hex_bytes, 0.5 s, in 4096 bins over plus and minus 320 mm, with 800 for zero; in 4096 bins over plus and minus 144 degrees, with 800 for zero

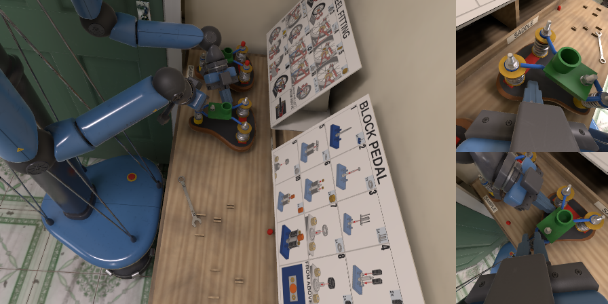R -8 724 613, 31 82 49, 85 0 -52, 12. L 91 799 659, 35 68 -65, -88 1 -47, 0. Base. Camera 865, 9 85 52, 99 -11 0

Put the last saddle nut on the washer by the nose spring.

7E27FC825800800800EDE800800800800800800FF2800800800
